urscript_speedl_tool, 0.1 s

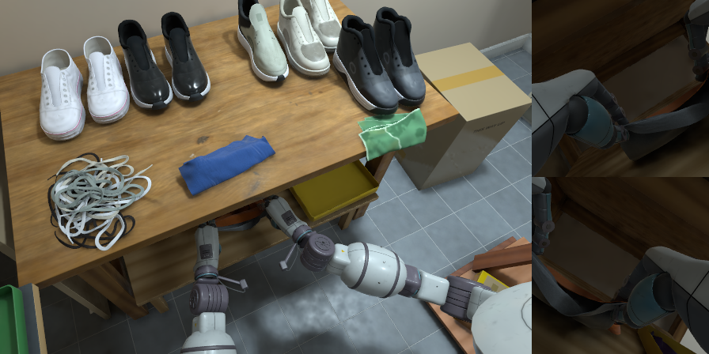R 10 1043 584, -41 69 60, -38 -73 57, 0, tips 22 46 155, 31 64 155, 6 62 153. L -164 1043 504, -15 68 72, 13 73 -67, 0, tips 22 -51 154, 30 -70 155, 6 -66 155. Base. Camera 1495, 1 83 56, 100 -1 0

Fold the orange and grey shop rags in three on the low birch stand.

speedl(in_tool([0.015, -0.102, -0.048, 0.46, -0.03, 0.03]), a=5) # right
rq_move(254) # right
set_thumb([0.000, 0.000, 0.000]) # right
set_index([0.000, 0.000, 0.000]) # right
set_middle([0.000, 0.000, 0.000]) # right
speedl(in_tool([0.025, 0.102, -0.046, -0.45, -0.02, 0.00]), a=5) # left
rq_move(255) # left
set_thumb([0.000, 0.000, 0.000]) # left
set_index([0.000, 0.000, 0.000]) # left
set_middle([0.000, 0.000, 0.000]) # left
set_base([0.000, 0.000, 0.00])
